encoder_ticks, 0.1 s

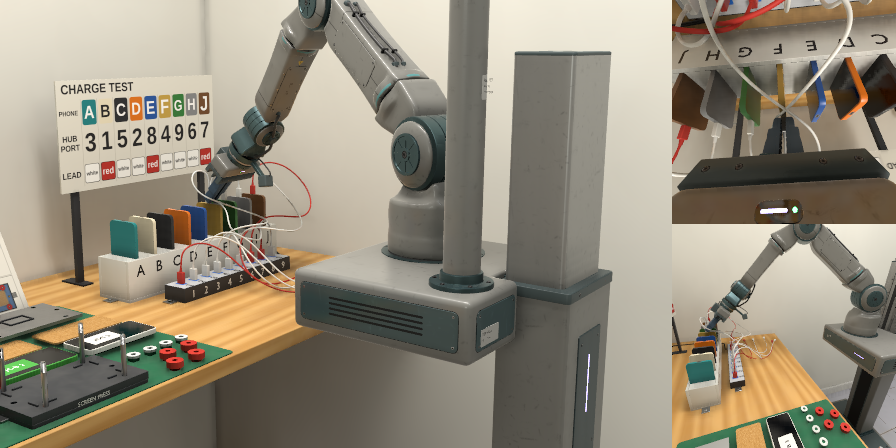R joints 19 46 -1 93 87 15 77, 737 -177 173, 68 3 -74, -5 100 0, 6. Torso joints 587. Base. Camera -658 1197 503, 59 -78 -20, -79 -61 0
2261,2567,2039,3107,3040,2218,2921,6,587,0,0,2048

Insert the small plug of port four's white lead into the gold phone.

2257,2566,2033,3106,3026,2221,2938,0,587,0,0,2048
